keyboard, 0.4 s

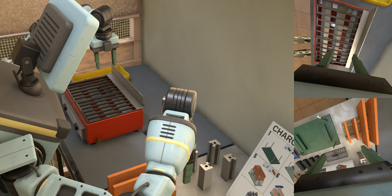R 87 701 776, 0 100 0, -37 0 93, 110. L -168 680 1368, 2 100 2, 89 -3 45, 60. Base. Camera 943, 0 53 85, 100 0 0

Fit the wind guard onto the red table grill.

L> a2 r1 s1
